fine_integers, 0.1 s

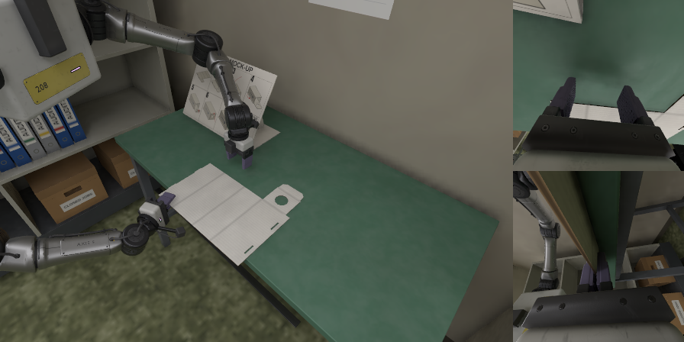R 400 -62 3, 5 100 0, 0 0 -100, 2. L 564 156 37, 0 0 -100, 90 -44 0, 68. Base. Camera 862 -593 704, -22 71 -67, 95 30 1
39980,-6156,325,-15720,397,-445,220,56422,15558,3704,26674,16561,-85,6800,0,0,0

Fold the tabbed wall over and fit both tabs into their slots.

35048,-3528,324,-15711,405,-455,0,56412,15555,3404,26656,16550,48,6800,7,11,-1
